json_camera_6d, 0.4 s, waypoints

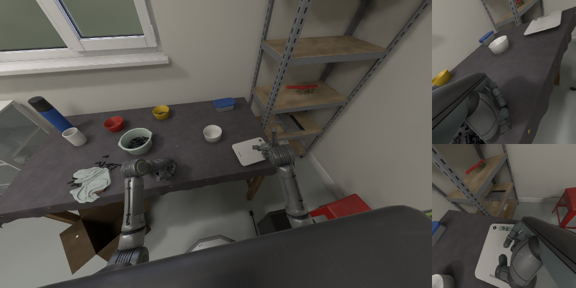R 226 17 784, -53 -4 85, 85 -1 53, 8, tips 21 37 128, 21 74 130, 7 52 89, -11 48 79, -25 46 71. L -246 170 802, 9 67 73, -39 70 -59, 0, tips 21 -43 127, 23 -65 129, 8 -53 77, -12 -51 68, -26 -49 62. Camera 730, 0 -64 -76
{"right": {"position": [0.226, 0.017, 0.784], "rotation": [0.013, -0.999, -0.034, 0.846, -0.007, 0.534], "gripper": 0.008, "thumb": [0.021, 0.037, 0.128], "index": [0.021, 0.074, 0.130], "middle": [0.007, 0.052, 0.089], "ring": [-0.011, 0.048, 0.079], "little": [-0.025, 0.046, 0.071]}, "left": {"position": [-0.246, 0.170, 0.802], "rotation": [0.916, 0.230, -0.329, -0.390, 0.704, -0.594], "gripper": 0.000, "thumb": [0.021, -0.043, 0.127], "index": [0.023, -0.065, 0.129], "middle": [0.008, -0.053, 0.077], "ring": [-0.012, -0.051, 0.068], "little": [-0.026, -0.049, 0.062]}}

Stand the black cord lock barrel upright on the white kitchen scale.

{"right": {"position": [0.225, 0.017, 0.784], "rotation": [0.013, -0.999, -0.034, 0.846, -0.007, 0.534], "gripper": 0.008, "thumb": [0.020, 0.038, 0.128], "index": [0.021, 0.074, 0.130], "middle": [0.008, 0.052, 0.088], "ring": [-0.011, 0.048, 0.079], "little": [-0.025, 0.046, 0.071]}, "left": {"position": [-0.241, 0.128, 0.792], "rotation": [0.935, 0.186, -0.303, -0.340, 0.720, -0.606], "gripper": 0.000, "thumb": [0.022, -0.046, 0.126], "index": [0.022, -0.063, 0.128], "middle": [0.007, -0.053, 0.077], "ring": [-0.012, -0.051, 0.068], "little": [-0.025, -0.049, 0.062]}}
